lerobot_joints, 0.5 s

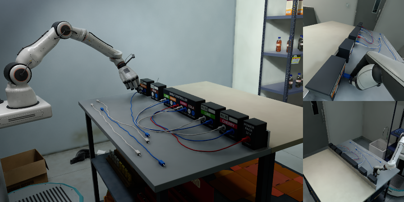R joints -5 46 77 -67 71 124, 787 -89 43, 38 -6 -92, -25 -97 -4, 0, tips 20 57 177, 23 76 179, 9 64 89, -14 60 80, -31 59 72. Torso joints 528. Base. Camera -208 -1604 492, 56 78 -28, 80 -60 -4
{"j1.pos": -5.2, "j2.pos": 46.1, "j3.pos": 77.0, "j4.pos": -66.8, "j5.pos": 70.9, "j6.pos": 123.8, "grip.pos": 0, "thumb_x.pos": 19.7, "thumb_y.pos": 56.7, "thumb_z.pos": 176.8, "index_x.pos": 23.0, "index_y.pos": 76.1, "index_z.pos": 179.2, "middle_x.pos": 9.0, "middle_y.pos": 64.0, "middle_z.pos": 89.2, "ring_x.pos": -14.0, "ring_y.pos": 60.1, "ring_z.pos": 79.8, "little_x.pos": -31.3, "little_y.pos": 59.0, "little_z.pos": 72.0, "t1.pos": 527.5, "forward.pos": 0.0, "left.pos": 0.0, "turn_left.pos": 0.0}

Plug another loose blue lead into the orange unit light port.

{"j1.pos": -5.3, "j2.pos": 47.5, "j3.pos": 74.0, "j4.pos": -66.7, "j5.pos": 71.8, "j6.pos": 122.5, "grip.pos": 0, "thumb_x.pos": 23.4, "thumb_y.pos": 76.5, "thumb_z.pos": 169.9, "index_x.pos": 26.9, "index_y.pos": 54.3, "index_z.pos": 170.9, "middle_x.pos": 9.0, "middle_y.pos": 64.2, "middle_z.pos": 89.0, "ring_x.pos": -14.2, "ring_y.pos": 60.5, "ring_z.pos": 79.8, "little_x.pos": -30.8, "little_y.pos": 59.0, "little_z.pos": 71.7, "t1.pos": 527.6, "forward.pos": 0.0, "left.pos": 0.0, "turn_left.pos": 0.0}
